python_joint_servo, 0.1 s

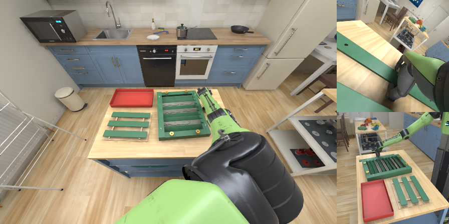R joints 27 41 39 -78 96, 396 -646 -3, 1 1 -100, -49 -87 -1, 30, tips 16 16 107, 16 79 107, 7 43 74, -10 40 66. Torso joints 804. Base. Head -35 52. Camera 112 -43 703, 51 -35 -79, -57 -82 0
arm.servo_j([0.468, 0.718, 0.689, -1.362, 1.683])
arm.gripper.move(0.030)
arm.move_thumb(0.016, 0.016, 0.107)
arm.move_index(0.016, 0.079, 0.107)
arm.move_middle(0.007, 0.043, 0.074)
arm.move_ring(-0.010, 0.040, 0.066)
torso.move(0.804)
base.move(0.000, 0.000, 0.000)
head.move(-0.609, 0.906)

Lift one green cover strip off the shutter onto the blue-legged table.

arm.servo_j([0.469, 0.715, 0.685, -1.358, 1.684])
arm.move_thumb(0.016, 0.015, 0.107)
arm.move_index(0.016, 0.078, 0.108)
arm.move_middle(0.007, 0.043, 0.073)
torso.move(0.822)
head.move(-0.608, 0.906)
